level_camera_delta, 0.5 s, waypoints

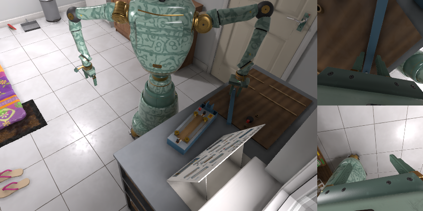R -487 1116 1281, 0 100 0, -71 0 70, 110. L 507 937 983, -5 99 -11, -94 -1 33, 34. Base. Camera 1798, 2 73 68, 100 -3 0

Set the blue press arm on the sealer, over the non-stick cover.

R501500500 L490480475500552493500 B500499500
